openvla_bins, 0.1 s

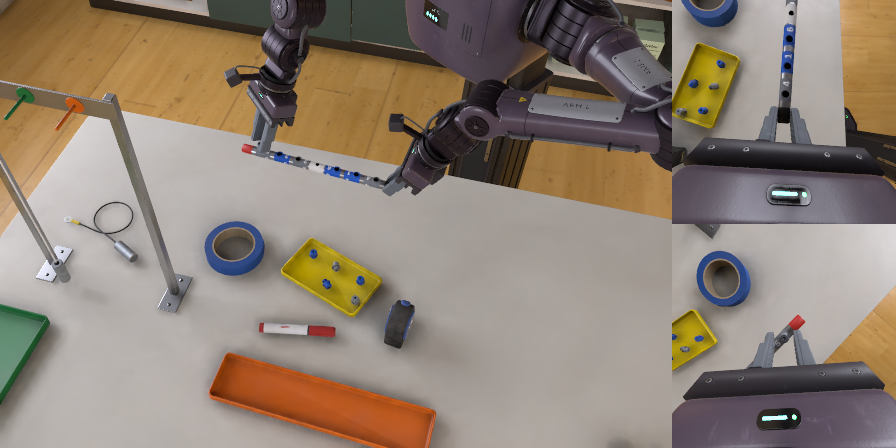R -146 -163 1351, -28 72 64, -47 -68 56, 27. L 106 -75 1308, -47 38 79, 35 -74 57, 17. Base. Camera 1086, 0 -62 -78

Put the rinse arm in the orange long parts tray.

128 128 128 128 128 128 48 128 128 128 128 128 128 0 128 128 128
